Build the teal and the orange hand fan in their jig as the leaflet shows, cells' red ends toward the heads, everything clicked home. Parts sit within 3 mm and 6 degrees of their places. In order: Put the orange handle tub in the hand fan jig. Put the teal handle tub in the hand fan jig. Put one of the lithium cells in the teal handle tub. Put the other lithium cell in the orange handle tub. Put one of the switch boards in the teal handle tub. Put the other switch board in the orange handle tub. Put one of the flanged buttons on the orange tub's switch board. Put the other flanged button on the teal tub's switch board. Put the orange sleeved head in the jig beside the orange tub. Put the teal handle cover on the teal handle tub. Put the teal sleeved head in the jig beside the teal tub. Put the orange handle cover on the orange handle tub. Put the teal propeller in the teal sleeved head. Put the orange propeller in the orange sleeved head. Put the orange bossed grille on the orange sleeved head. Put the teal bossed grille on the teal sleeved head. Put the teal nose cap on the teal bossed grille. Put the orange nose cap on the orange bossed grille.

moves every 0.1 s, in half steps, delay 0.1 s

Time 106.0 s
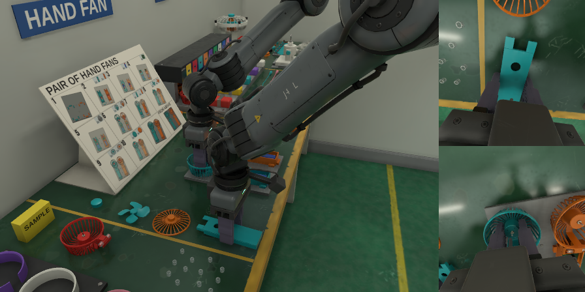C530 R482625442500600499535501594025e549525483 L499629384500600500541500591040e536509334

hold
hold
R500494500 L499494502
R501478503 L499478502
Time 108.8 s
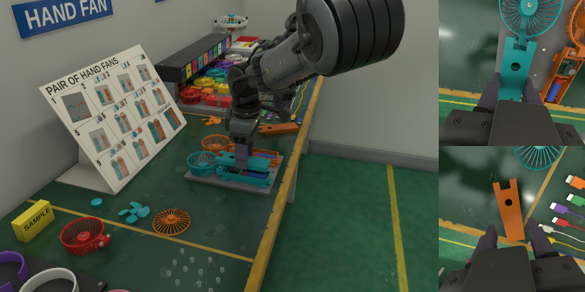C530 R543618502500600500482500598055e601499530 L509615431500600501535500594040e531520355

R498540499 L506522507
R498542499 L501518503
R498534499 L498514499
R500524500500500500476 L500512500
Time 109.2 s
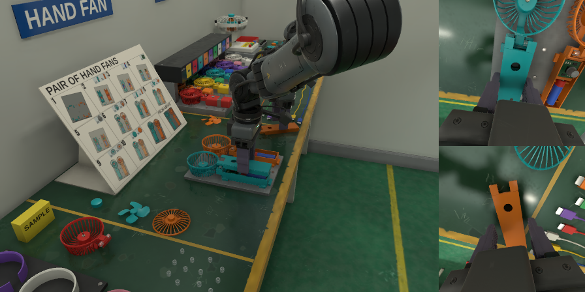C530 R543626502500600500482500598055e598503527 L510619432500600500535500594040e532520357

L500510500
L500508500
R498500499 L499506502
L499504502
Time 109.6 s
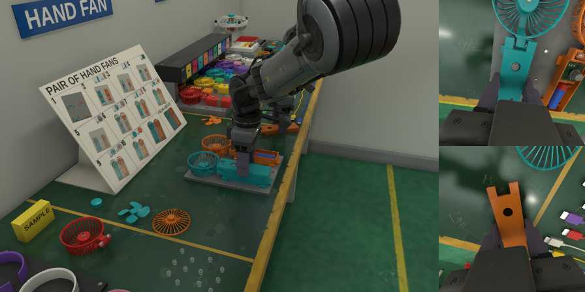C530 R543629502500600500482500598040e596505525 L510622432500600500535500594040e532520358

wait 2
L500508500
L501512498
L501516498
L500522496
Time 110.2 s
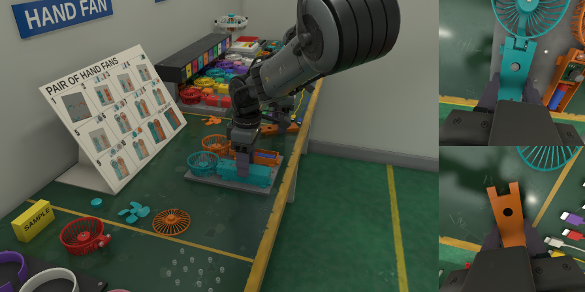C530 R543629502500600500482500598040e596505525 L510622432500600501535500594040e532520359

L500524496
L500526496
hold
L500524496
R501500503 L501516498
L501508498
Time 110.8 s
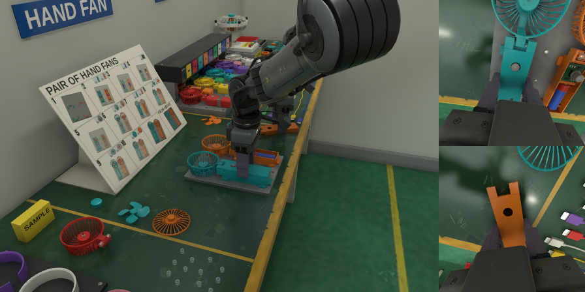C530 R543629502500600500482500598040e596505525 L510622432500600500535500594040e532520359

L501506498
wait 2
L500504500
L500502500500500500510
L500500500
hold
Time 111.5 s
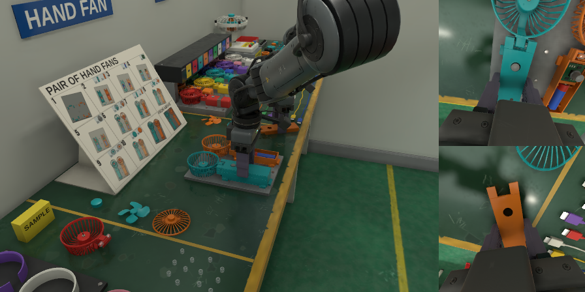C530 R543629502500600500482500598040e596505525 L510622432500600500535500594040e532520359

hold
hold
hold
R500498500 L500498500
R500486500 L500486500
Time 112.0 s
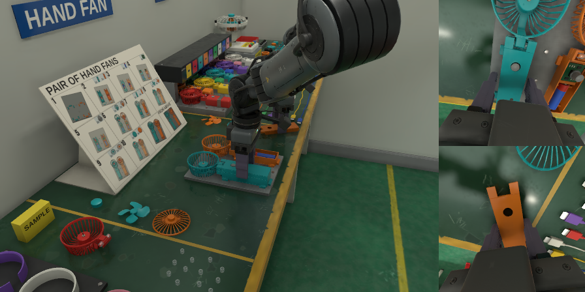C530 R543629502500600500482500598040e596505525 L510622432500600500535500594050e532520359

R499474497 L498474499
R496470490500502500500 L487472495
R489472479500504500500 L473476487500502504474
R482476465500508500500 L455484478502504507500
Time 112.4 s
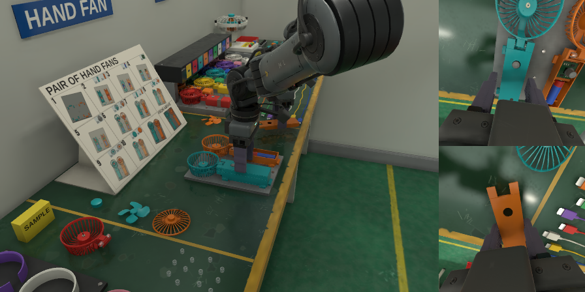C530 R542623501500600500483500599040e598503527 L508617431499600501535500594050e532520356

R476480452500514500500 L438492473504506510500
R469484438500520500500 L421498467507510516500
R462486427500526500500 L410502462508512518500e473492459
R453484417500534500500 L400502458509512521500
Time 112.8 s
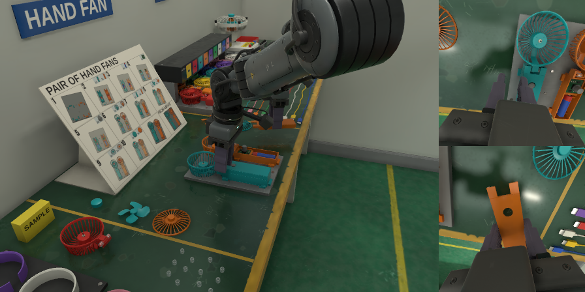C530 R536619489500600500495500600040e599505521 L493615425490599505541500591024e528519350

R452482410502538501500 L396502459510514523500
R453482406502536501500 L398502460512516524500
R454482411500534500500 L400502458514516525500
R457486423500526500500 L398500460515514523500
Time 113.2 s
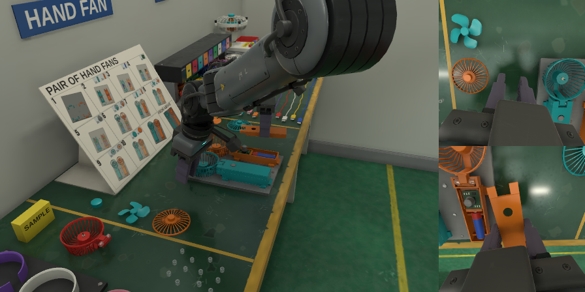C530 R526615469500600500523500597040e594513509 L470616416474595515551500586024e521516341

R466492435500518500500 L400500460513514520500
R478504459499510502500 L407502463512512518500
R489510479500504500500 L417502465510510513500
R498508495500502500500 L439500474507506509500
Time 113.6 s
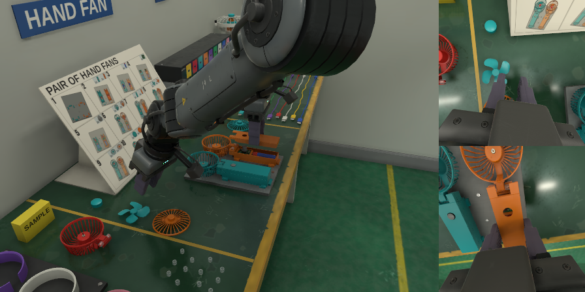C530 R519614457500600500535500594040e586518501 L449616408463589527559500580024e513514334

L459500484504502506500
L481502493
hold
hold
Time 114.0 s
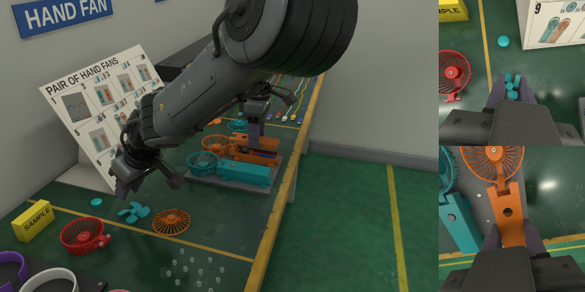C530 R519615457500600500535500594040e585518500 L441616405460587531561500579024e509513333

hold
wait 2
R500510494 L502514501
R502520490 L504530500
R501520492 L504540500
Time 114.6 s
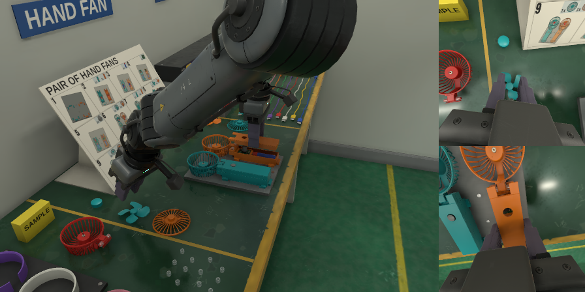C530 R519616456500600500535500594040e585518500 L441617405460587530561500579024e509514334

R501518498 L502544501
R500516500 L499536502
R500512500 L500524500500500500483
R501508498 L501512498
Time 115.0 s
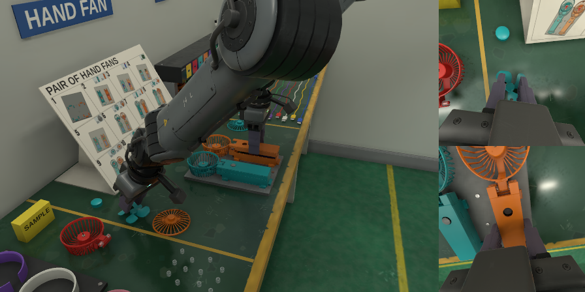C530 R519620456500600500535500594040e583519497 L441626405460587531561500579024e508516339

R500508500
R500506500
R500504500
hold
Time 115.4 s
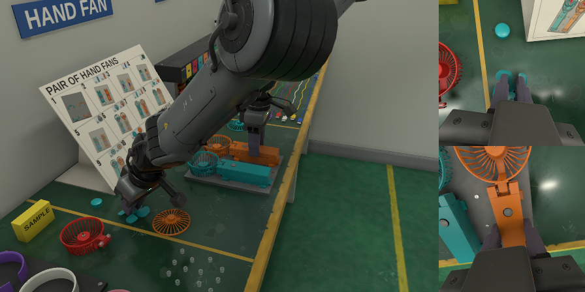C530 R519622455500600500535500594040e583519497 L442627405460587531561500579015e508517340

hold
R499508502
R501514503
R501518503
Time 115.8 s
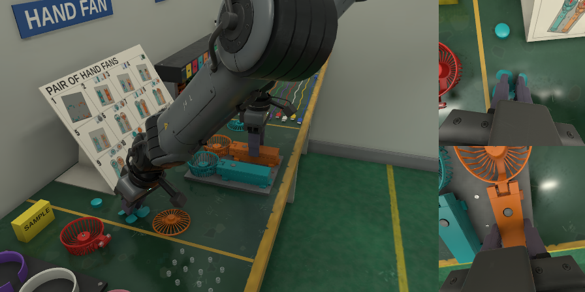C530 R519622455500600500535500594040e583519496 L442627405460587531561500579015e508517340

R503522503
R503524503
R503526503
R503528503
R503526503
R503518503
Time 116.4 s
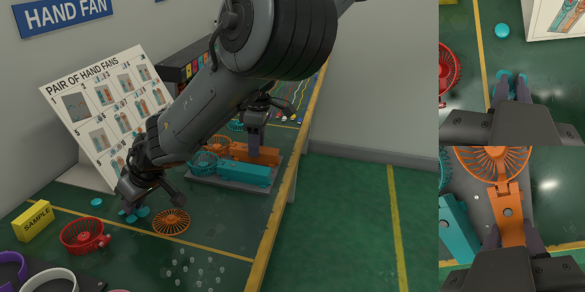C530 R519622455500600500535500594040e583519496 L442628405460587530561500579015e508517340

R502508501
hold
R502508501
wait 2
R502504501
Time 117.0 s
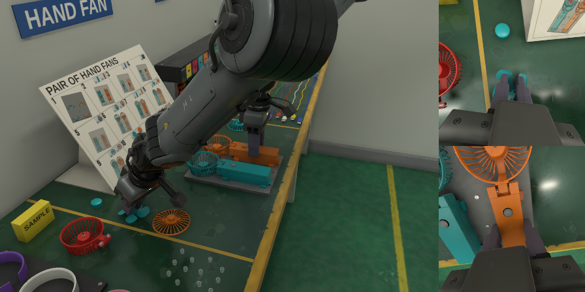C530 R519622455500600500535500594040e583519496 L441627405460587531561500579015e508517340

R502502501500500500510
hold
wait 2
R500496500 L500498500
R500482500 L500484500
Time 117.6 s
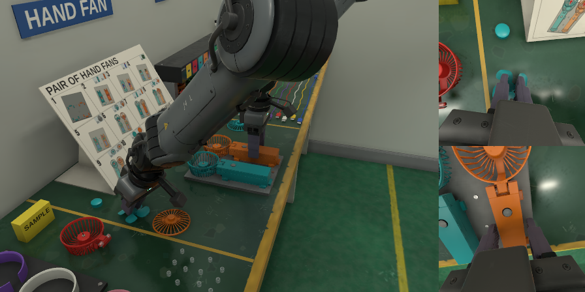C530 R519622455500600500535500594050e583519496 L441627405460587531561500579015e508517340

R499468502e504496523 L502468501
R494466509e503496525 L509462506e503486475
R488470519501502503474e507496520 L514466514
R482478534502506505500 L523472524
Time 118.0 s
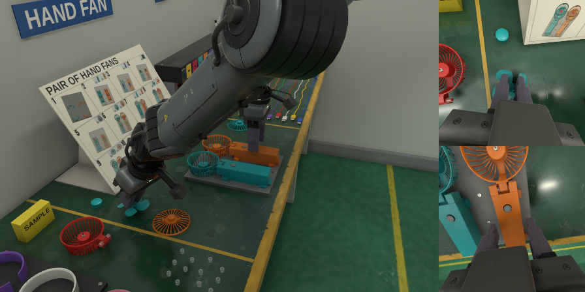C530 R518616456500600500535500594050e584519500 L442621405460587530561500579015e508515336

R475486552503510508500 L534478535
R462496575506516513500 L545484550
R453504591509522516500 L556486561
R450508600512528520500 L572486574500498500500
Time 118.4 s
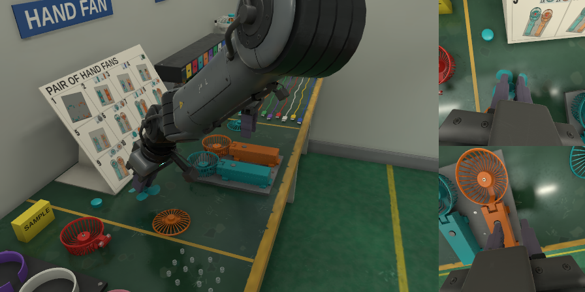C530 R513613467493600503543500590024e586517504 L449616413460587531561500579015e512515336

R449508602515530523500 L581486584
R448506604516532524500 L586486588497498501500
R445504605517532522500 L582486586497498501500
R448506604518530520500 L572490574
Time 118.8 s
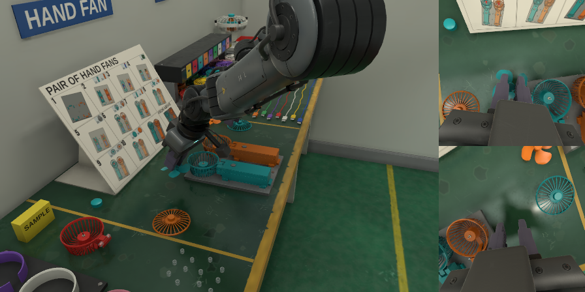C530 R501615490480597516562500578024e585517507 L467613430460587530560500580015e522518345

R450506605519530518500e467510513 L556496559500498500500
R452504599518526516500 L535504537
R455504592515520512500 L516510519
R466504568510514508500 L506508507
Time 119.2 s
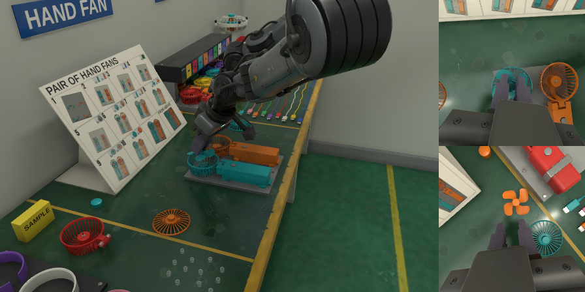C530 R491616514472590535578500563024e579519509 L480612443459587529559501581015e528521355

R478502545505508504500
R489502522
R498502506502502501500
hold
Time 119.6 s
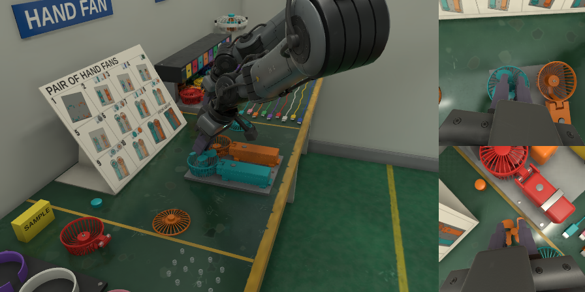C530 R485616525472587541582500557024e574521510 L480613444459587529559501581015e528521356

R501500498
R499502502 L500502500499500497500
R500514500 L498512499495500485500
R499526497 L494520498491500475500
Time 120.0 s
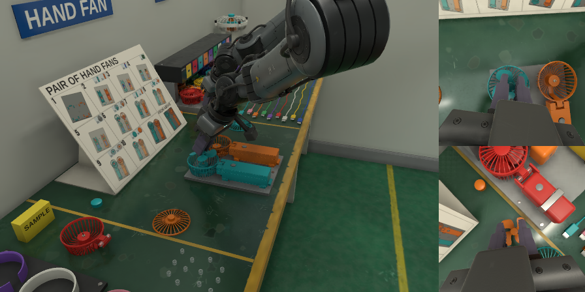C530 R485617525472587541583500556024e574521510 L481613444460587528559501581015e528521356

R497536497 L494518498493500480500
R499542497 L500514500
R503536497 L503512499
R501524498500500500483
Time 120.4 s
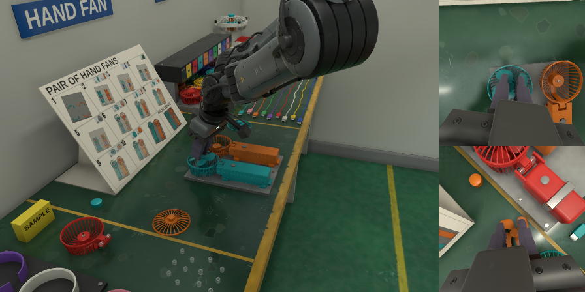C530 R485624524472587541583500556024e570522507 L480617444472593524559497581015e526522359

R498512499 L500502500
hold
L505502498
L505502498501500503500
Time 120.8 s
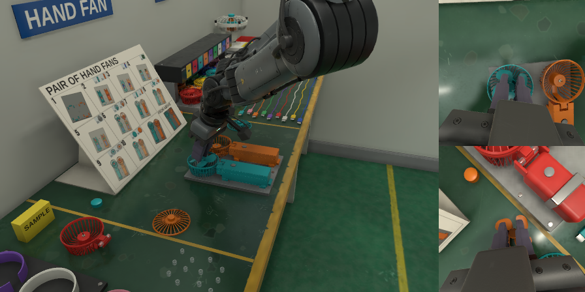C530 R485628524472586541583500556016e568523506 L480618444471593524559497581015e526522359

L505502498503500510500
L505502498504500517500e499498491
L503502499504500517500
L503504499504500512500
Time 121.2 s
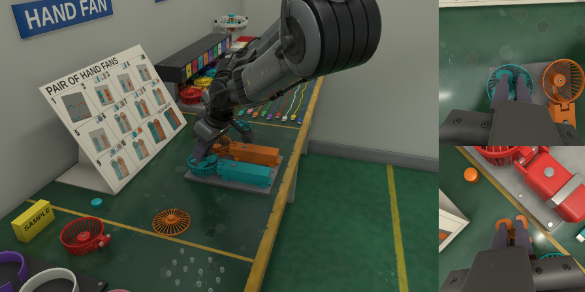C530 R485627524472587541583500556016e568523506 L480617443464590527559499581015e526522358

L500506500
L500506500502500501500
hold
hold
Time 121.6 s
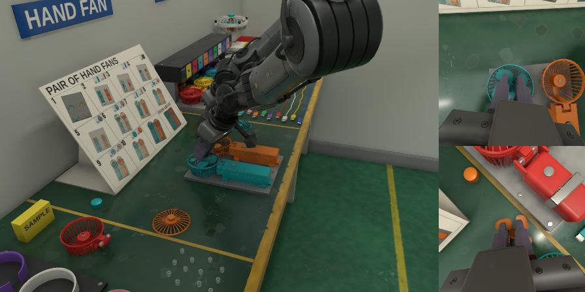C530 R485628524472587541583500556016e568523506 L481617443459587529559501581015e527521357

L500496500
L500488500
L500488500
hold
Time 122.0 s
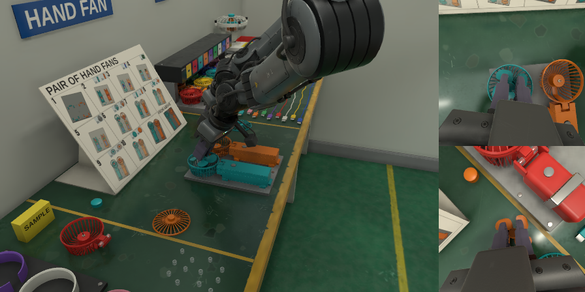C530 R485628524472587541583500556016e568523506 L481616443459587529559501581015e527521357

hold
hold
L497506501493500484500
L497512503489500472500
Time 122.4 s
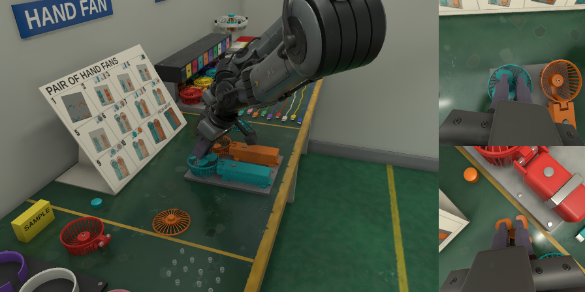C530 R485627524472587541583500556016e568523506 L481616443461588528559500581015e527521356

L494510504493500480500
L499506502
L503504499
L503502499
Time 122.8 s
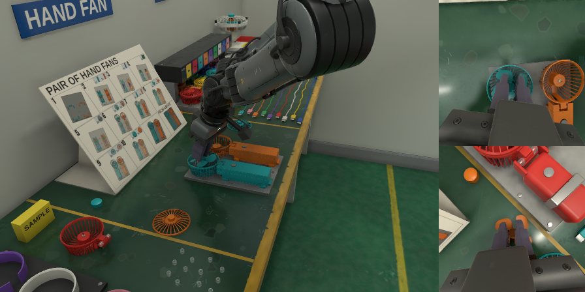C530 R485627524472587541583500556015e568523506 L480618444471593524558497581015e525522359

R500500500 L503502499
L505500498501500503500
L505500498503502510500
L505500498506500517500
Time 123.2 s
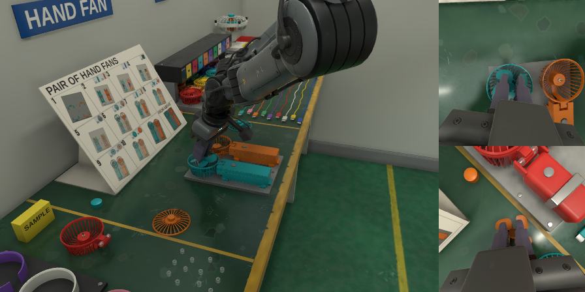C530 R485627524472587541583500556015e568523506 L481618444469592525559498581015e526522359

L503502499507500516500
L502502501504500512500
L500502500
hold
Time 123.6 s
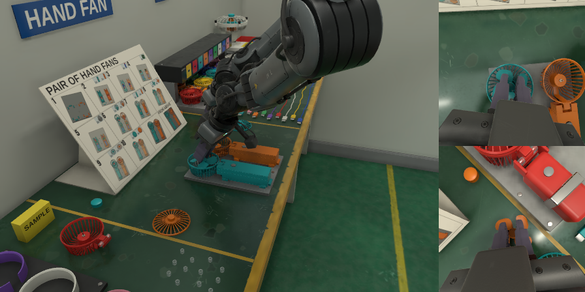C530 R485627524472587541583500556015e568523506 L481618443459587529559501581015e527521358

hold
hold
L500508500
L500514500
L501516498
